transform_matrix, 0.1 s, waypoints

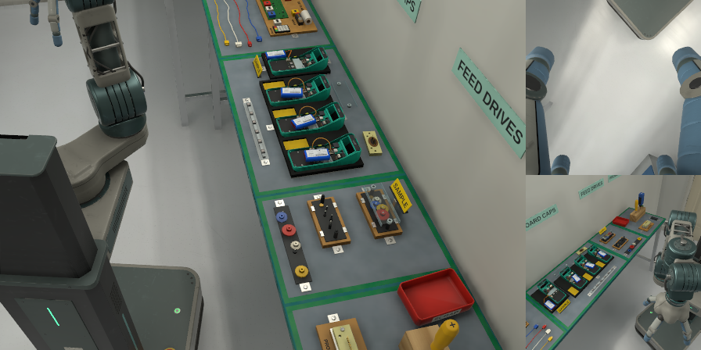R 453 86 308, 0 0 -100, 0 100 0, 160, tips 0 -93 158, 93 0 158, 0 93 158, -93 0 158. Base. Camera -714 -473 1021, 67 2 -74, 5 -100 1
matrix: -1.000 0.000 0.000 0.453 0.000 1.000 -0.001 0.086 0.000 -0.001 -1.000 0.308; gripper: 0.160; thumb: 0.000 -0.093 0.158; index: 0.093 0.000 0.158; middle: 0.000 0.093 0.158; ring: -0.093 0.000 0.158
base: 0.000 0.000 0.000

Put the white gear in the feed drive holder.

matrix: -1.000 0.000 0.000 0.454 0.000 1.000 0.000 0.086 0.000 0.000 -1.000 0.308
base: 0.020 -0.001 -0.107
